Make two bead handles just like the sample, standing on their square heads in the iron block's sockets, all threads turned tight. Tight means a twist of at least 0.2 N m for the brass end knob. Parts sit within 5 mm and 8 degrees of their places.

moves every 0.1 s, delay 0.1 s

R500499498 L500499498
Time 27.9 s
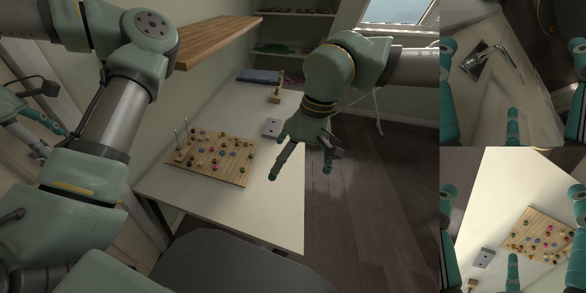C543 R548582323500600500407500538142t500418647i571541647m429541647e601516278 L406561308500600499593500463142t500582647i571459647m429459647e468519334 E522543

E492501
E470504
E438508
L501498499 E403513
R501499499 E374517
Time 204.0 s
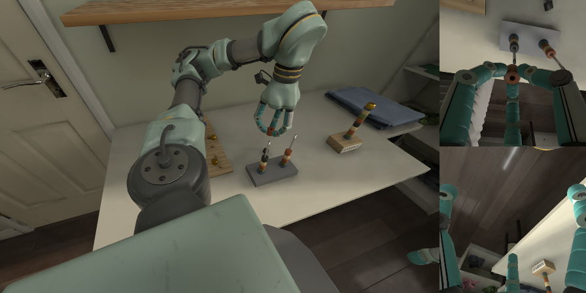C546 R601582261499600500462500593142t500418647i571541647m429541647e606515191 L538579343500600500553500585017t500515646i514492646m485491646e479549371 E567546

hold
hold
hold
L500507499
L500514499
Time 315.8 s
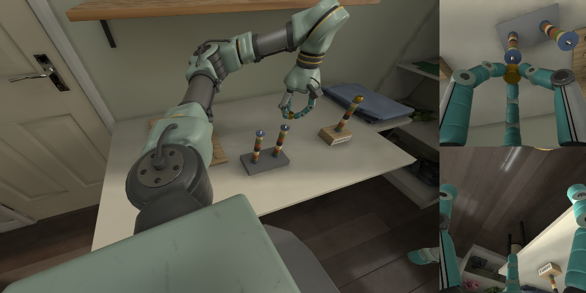C546 R601581261500600500462500593142t500418647i571541647m429541647e606514191 L557579363500600500414500449020t500517646i516490646m484490646e491545370 E567546

L498519498
L498520498
L499518498
L499514498500504500500
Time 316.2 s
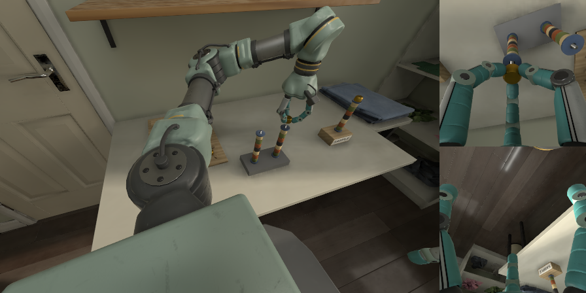C546 R601581261500600500462500593142t500418647i571541647m429541647e606514191 L556584363500600500414500449020t500517646i516490646m484490646e490548371 E567546

L499509498500523500500
L499504499500546500500
L499501499500565500500
L499499499500575500500
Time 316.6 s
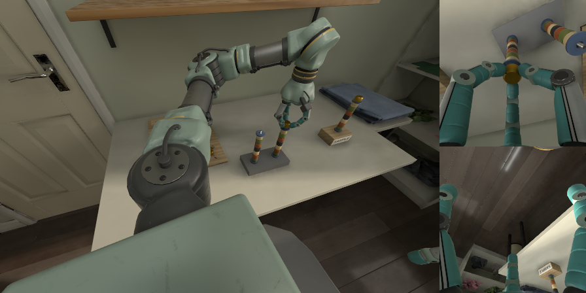C546 R601581261500600500462500593142t500418647i571541647m429541647e606514191 L556588362500600500407500464020t500517646i515490646m484491646e489550371 E567546

L499499499500578500500i488508494
L500499499500580500500
L500499499500580500500
L500499499500581500500
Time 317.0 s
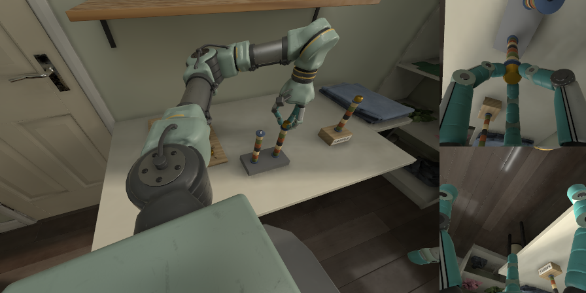C546 R601581261500600500462500593142t500418647i571541647m429541647e606514191 L556588362500600500409500540020t500517646i516490646m484491646e489547371 E567546

L499499498501581500500
L499498498501581500500
L499499498501581500500
L499499499500581500500
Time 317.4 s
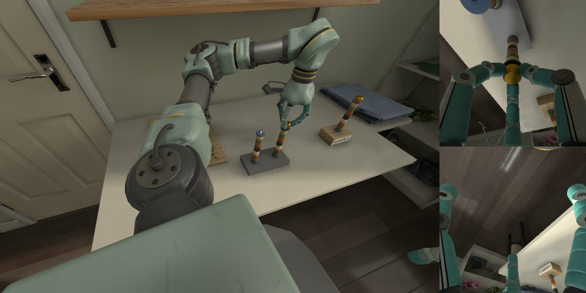C546 R601581261500600500462500593142t500418647i571541647m429541647e606515191 L556588362500600500469500595020t500517646i516490646m484491646e488545371 E567546

L499498499500581500500
L499498499500581500500
L499498498500581500500
L500499498500581500500
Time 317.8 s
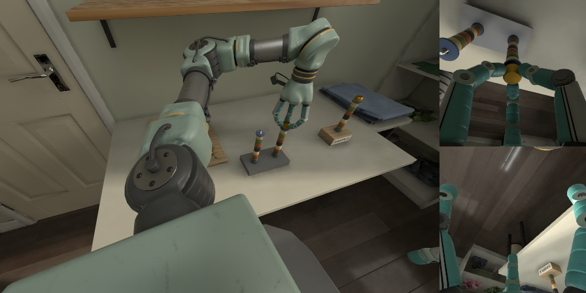C546 R601581261500600500462500593142t500418647i571541647m429541647e606514191 L556588362500600500549500587020t500517646i516490646m484491646e487542370 E567546

L500499498500581500500
L500498499500581500500e502488498
L499498499500581500500
L499498499500581500500
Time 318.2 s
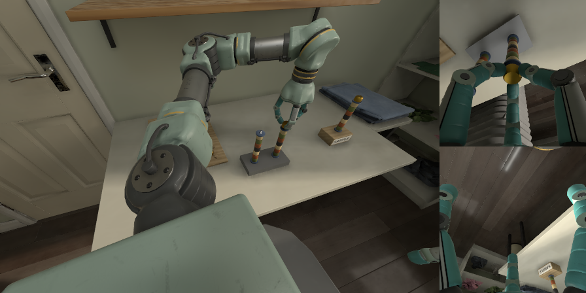C546 R601581261500600500462500593142t500418647i571541647m429541647e606514191 L556588362500600500598500521020t500517646i516490646m484491646e487540370 E567546

L499499499500580500500
L499499499500581500500
L499498499500581500500
L499498498500581500500
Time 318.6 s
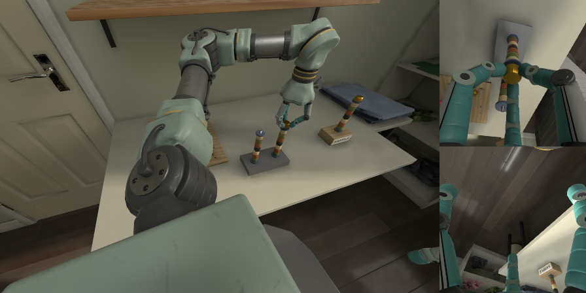C546 R601581261500600500462500593142t500418647i571541647m429541647e606514191 L556588362500600500582500442020t500517646i516490646m484491646e487537370 E567546

L499498499500581500500
L499498498500581500500
L499498499500581500500
L500498499500577500500
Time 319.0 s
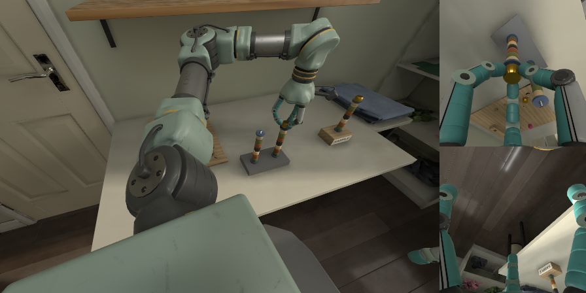C546 R601581261500600500462500593142t500418647i571541647m429541647e606514191 L556588362500600500501500400020t500517646i516490646m484491646e486535369 E567546

L500498499500557500500
L500498499500535500500m514506493
hold
hold
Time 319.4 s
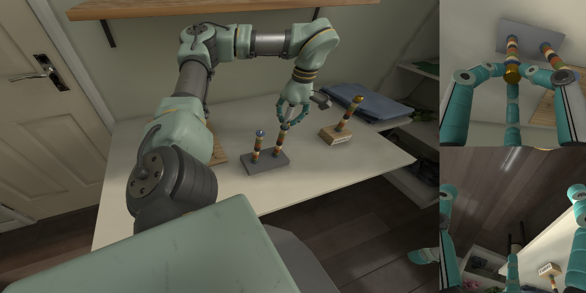C546 R601581261500600500462500593142t500418647i571541647m429541647e606514191 L556588362500600500448500415020t500517646i516490646m484490646e486534369 E567546

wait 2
L499498498
Lt500492496i490506495m510506495
Lt500497499i497502499m503502499
L500498499t500501500i501500500m499500500
Lt500502500i502499500m498499500
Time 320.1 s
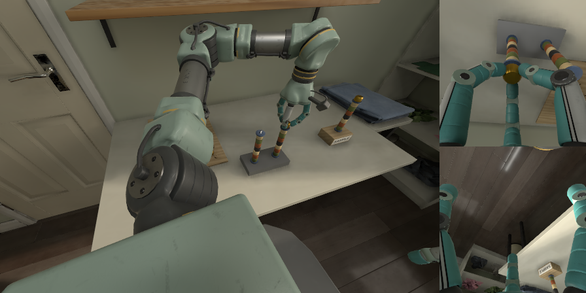C546 R601581261500600500462500593142t500418647i571541647m429541647e606514191 L556588362500600500443500418022t500518646i517490646m483490646e486533369 E567546

Lt500503500i503498500m498498500
Lt500503500m497498500
Lt500503500m498499500
Lt500503500i501499500
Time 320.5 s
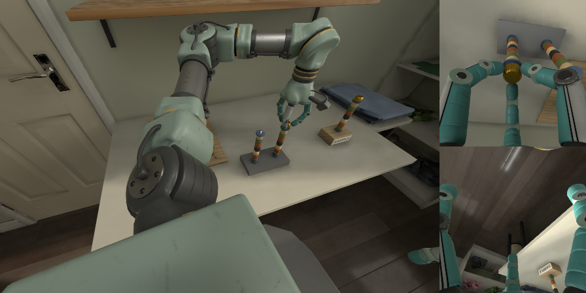C546 R601581261500600500462500593142t500418647i571541647m429541647e606514191 L557588363500600500443500418029t500522646i520488646m480488646e486533369 E567546

L499499499500496500500
L499499499500478500500i501500500m499500500
L499498499500457500500t500501500i501500500
L499498498500439500500
L499498498500429500500
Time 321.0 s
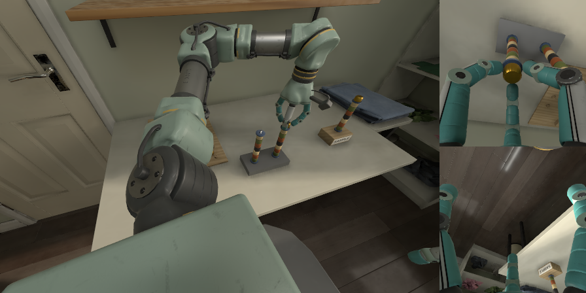C546 R601581261500600500462500593142t500418647i571541647m429541647e606514191 L556588363500600500457500410031t500524646i520488646m479488646e486534369 E567546

L499498498501425500500
L499499499501424500500e503505501
L500498499501424500500
L499499499500424500500
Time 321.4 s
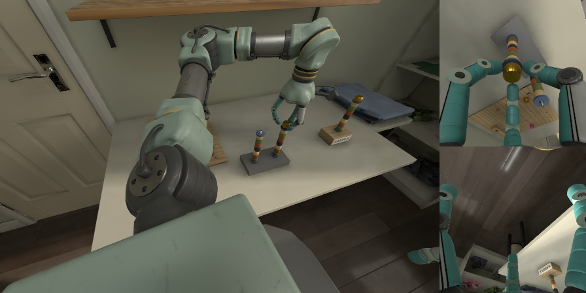C546 R601581261500600500462500593142t500418647i571541647m429541647e606514191 L556588362500600500539500408032t500524646i521488647m479488646e487536369 E567546

L500498499500424499500
L499499499500423499500
L499498499500423500500
L499498498500423500500
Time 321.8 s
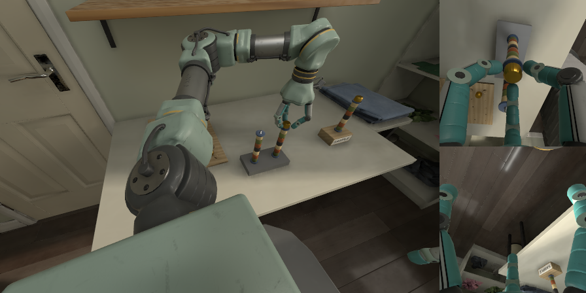C546 R601581261500600500462500593142t500418647i571541647m429541647e606515191 L556588363500600500593500463032t500524646i521488647m479488646e487539370 E567546

L500498498500424500500
L500499498500424500500
L500499499501424500500e504503500
L499498499500423500500
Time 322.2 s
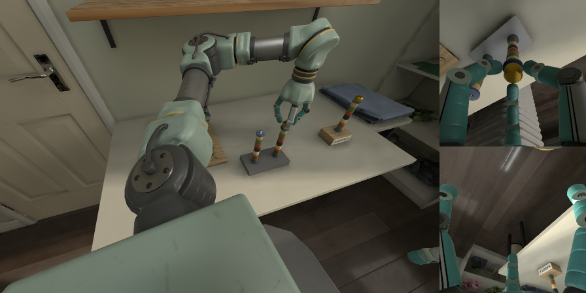C546 R601581261500600500462500593142t500418647i571541647m429541647e606515191 L556588362500600500595500530032t500524646i521488647m479488646e487540370 E567546

L499498499500423500500
L499498498500423500500
L499499499500423500500
L500498499500424500500
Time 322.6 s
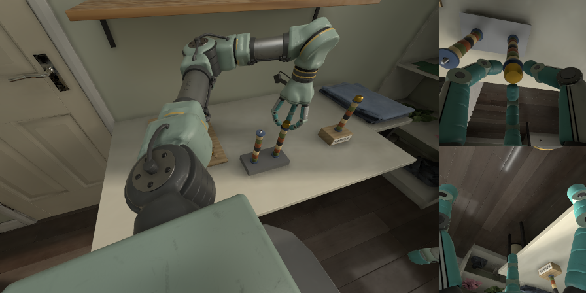C546 R601581261500600500462500593142t500418647i571541647m429541647e606514191 L556588363500600500545500589032t500524646i521488647m479488646e487541370 E567546

L500498499500424500500
L500498498500424500500
L500499498500423500500
L499499498500423500500
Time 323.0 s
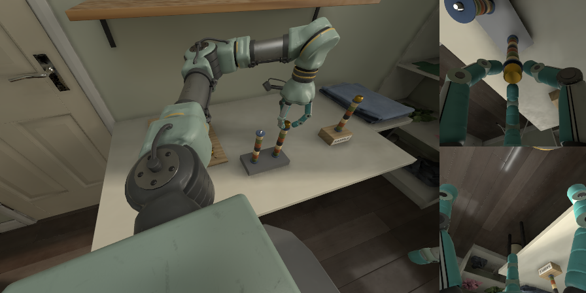C546 R601581261500600500462500593142t500418647i571541647m429541647e606514191 L557588363500600500468500595032t500524646i521488647m479488646e488544370 E567546

L499499499500423500500
L499498499500424500500t500496500i497502500m503502500
L499498499500424500500t500495500i496502500
L499498499500431500500t500495500i496502500m504502500
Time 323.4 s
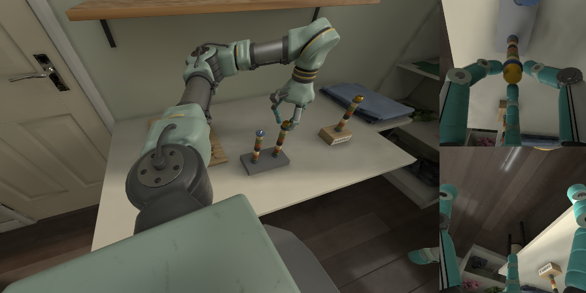C546 R601581261500600500462500593142t500418647i571541647m429541647e606514191 L556588362500600500406500535029t500522647i520489647m480488646e489548371 E567546

L499499498500468500500t500495500i496502500m504502500
L500499498500513500500t500495500i496502500m504502500
L500499499500550500500t500499499i498501499m501501499
L499499499500570500500t500495497i493505496m507505496
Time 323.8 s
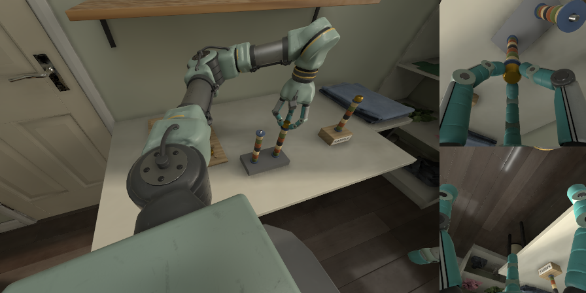C546 R601581261500600500462500593142t500418647i571541647m429541647e606514191 L556588362500600500400500499022t500518647i517490647m483490647e489549371 E567546

L499499499500577500500t500491495i488508493m513507493
L499498499500580500500t500490495i487509493m514507493
L500498499500580500500
L499498498500581500500m513506494
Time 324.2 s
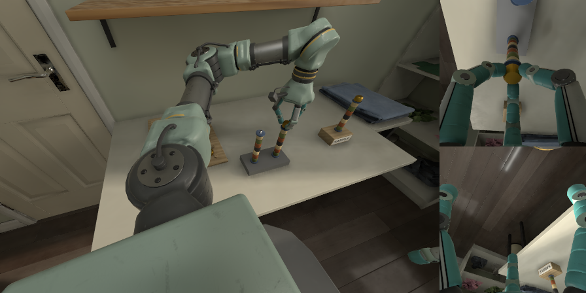C546 R601581261500600500462500593142t500418647i571541647m429541647e606514191 L556588363500600500425500567020t500517646i515491646m483491646e489546371 E567546

L500498498500581500500i488508494
L499498498500581500500
L499498499500581500500
L499498499500581500500e498489499
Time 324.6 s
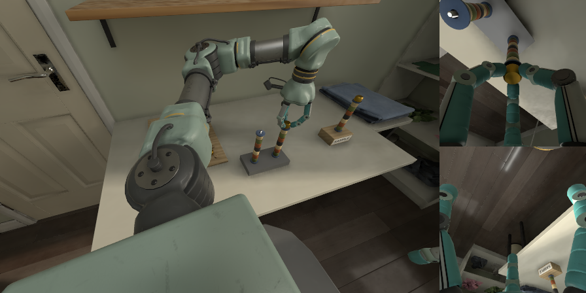C546 R601581261500600500462500593142t500418647i571541647m429541647e606514191 L556588362500600500510500600020t500517646i515491646m483491646e488543370 E567546

L499498499500581499500
L499498498500581500500
L499498498500581500500
L500498498500581500500
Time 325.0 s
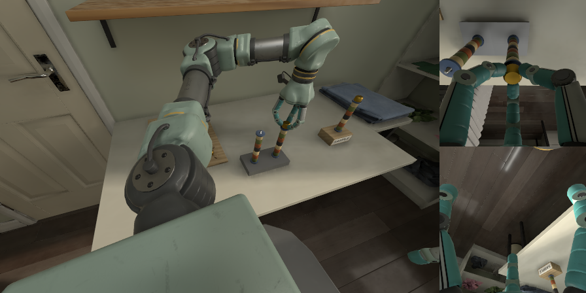C546 R601581261500600500462500593142t500418647i571541647m429541647e606514191 L556589362500600500574500568020t500517646i515491646m483491646e487541370 E567546

L500498499500581500500i489509493m514505493
L500498499500581500500
L499497499500581499500
L499497499500581500500
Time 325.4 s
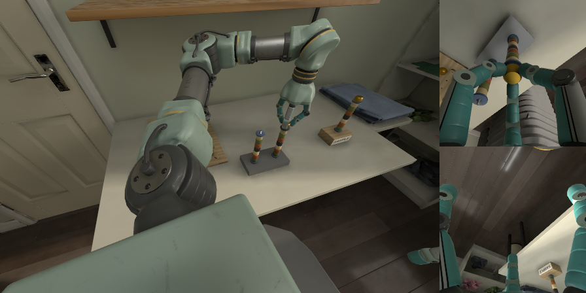C546 R601581261500600500462500593142t500418647i571541647m429541647e606515191 L556589362500600500600500491020t500517646i516491646m484490646e487539370 E567546

L499497498500581500500
L499497499500581500500
L499497498500581500500
L499498498500581500500
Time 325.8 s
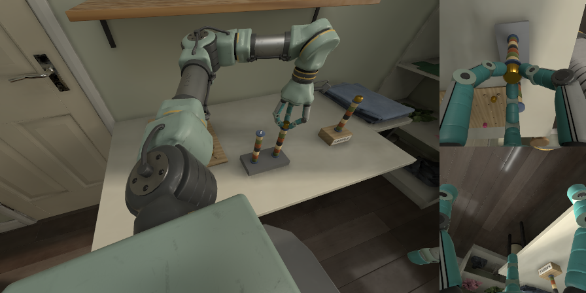C546 R601581261500600500462500593142t500418647i571541647m429541647e606515191 L556589362500600500560500420020t500517646i516492646m484490646e487537369 E567546

L499498498500581500500
L499498499500581500500i487507493m512507494e502490498
L500497499500581500500
L500498499500577500500
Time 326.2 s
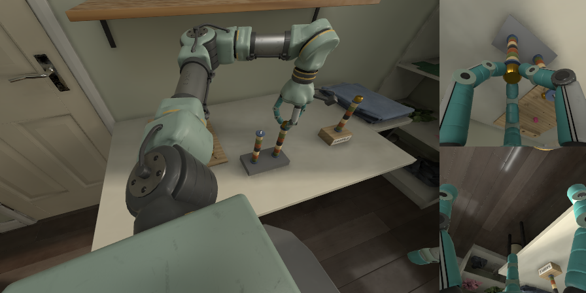C546 R601581261500600500462500593142t500418647i571541647m429541647e606514191 L556589362500600500470500404020t500517646i516491646m484490646e486534369 E567546

L500498499500557500500
L499498499500535500500
hold
hold
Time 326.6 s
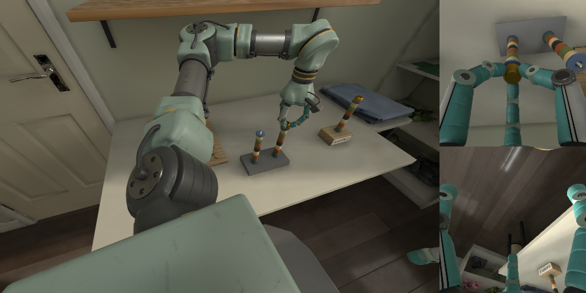C546 R601581261500600500462500593142t500418647i571541647m429541647e606515191 L556589363500600500424500435020t500517646i516491646m484491646e486533369 E567546

hold
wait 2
Lt500493497i491506495m510504495
L499499498500496500500t500498499i497502499m503502499
L499499498500477500500t500501500i501500500m499500500
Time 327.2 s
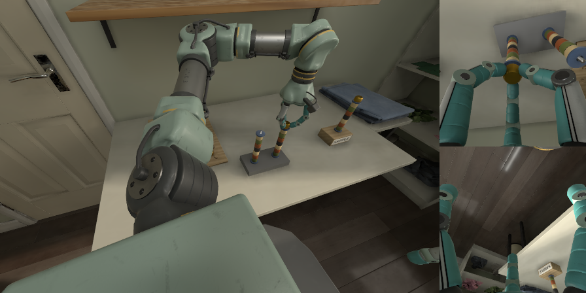C546 R601581261500600500462500593142t500418647i571541647m429541647e606515191 L556589363500600500421500439020t500517646i516491646m484491646e486533369 E567546

L499499498500454500500t500502500i502499500m498499500
L500499499500435500500t500503500i502498500m497498500
L500498499500425500500i502498500
L500498499500421500500t500502500
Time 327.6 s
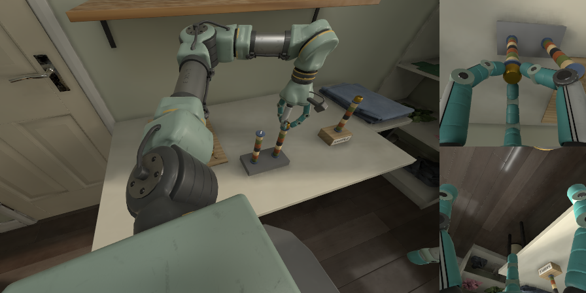C546 R601581261500600500462500593142t500418647i571541647m429541647e606515191 L556589362500600500446500416025t500520646i518490646m481489646e486534369 E567546

L499498498500420500500t500502500i502499500
L499498499501420500500t500502500m499500500
L499499499500419500500
L499499499500419500500
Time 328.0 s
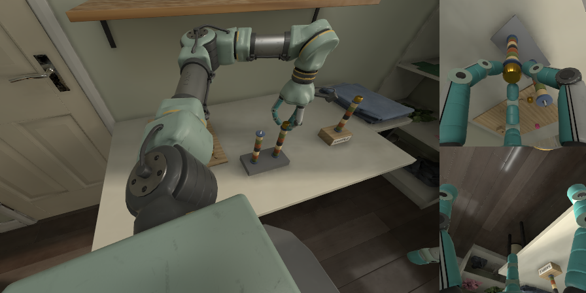C546 R601581261500600500462500593142t500418647i571541647m429541647e606515191 L556589362500600500534500406030t500523646i520488646m480488646e487537370 E567546

L499499499500419500500t500501500m499499500e504503500
L499498498500419500500
L500498498501419500500
L500498498501419500500
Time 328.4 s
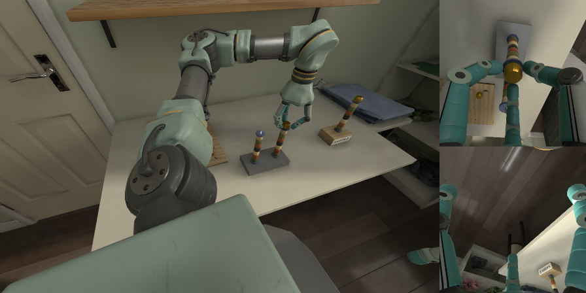C546 R601581261500600500462500593142t500418647i571541647m429541647e606514191 L556589362500600500593500463032t500524646i520488646m479488646e487538370 E567546

L499498499500420500500
L499499499500420500500
L499498499500420500500i501500500
L499499499500419500500
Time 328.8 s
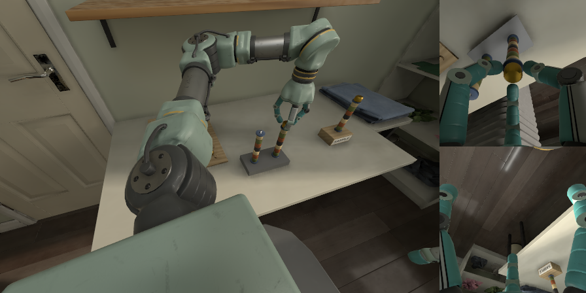C546 R601581261500600500462500593142t500418647i571541647m429541647e606514191 L556588362500600500594500534032t500524646i520488646m479488646e487539370 E567546

L500498498500419500500
L500498499500419500500
L500498498500419500500
L499499499500419500500
